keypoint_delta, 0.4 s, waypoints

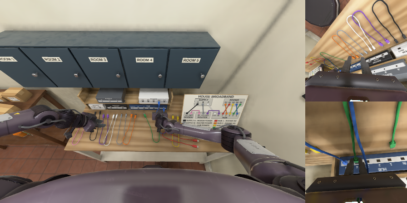R 54 716 442, 1 66 75, -100 0 2, 14. L -315 584 280, 33 89 32, -70 0 72, 28. Base. Head 0 52. Camera 769, 0 79 61, 100 0 0

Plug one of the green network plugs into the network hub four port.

R501501504485499501513499501 L500500500 B500500500
